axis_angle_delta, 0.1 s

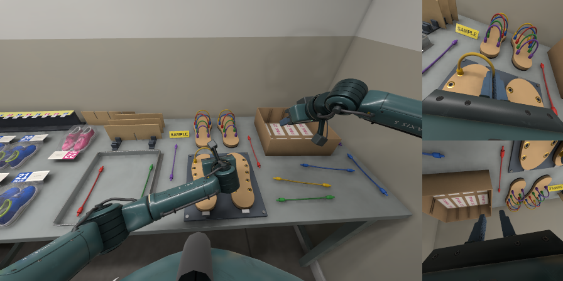R 558 -302 217, 65 9 -75, -14 99 0, 30. L 557 -46 65, 87 10 -48, 13 -99 2, 5. Base. Camera 111 -5 539, 75 -5 -66, -7 -100 0

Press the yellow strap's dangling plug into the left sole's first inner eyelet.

right position: 0.2 0.0 -0.1; rotation: 0.17 0.98 0.01 0.1
left position: 0.0 -0.1 -0.2; rotation: 0.07 1.00 0.03 1.0; gripper: 0.0
base: 0.0 0.0 0.0
